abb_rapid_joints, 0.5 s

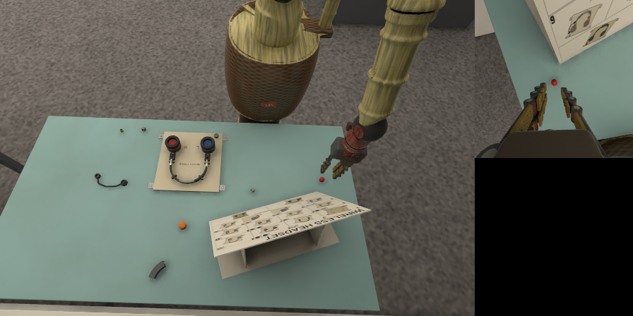R joints -27 27 40 95 -3 18 39, 468 220 86, 0 -2 -100, -17 -99 2, 32. Torso joints 368. Base. Camera 851 -122 887, -47 1 -88, -3 100 2
MoveAbsJ [-27.1,26.7,40.5,95.2,-2.8,17.9,39.5], vmax, fine, tool0;
g_MoveTo 32.2;
Set_torso [367.6];
Set_base [0.0,0.0,0.0];

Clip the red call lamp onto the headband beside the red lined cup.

MoveAbsJ [-28.0,31.5,41.3,91.6,-1.3,15.5,39.0], vmax, fine, tool0;
Set_base [0.2,0.1,0.0];
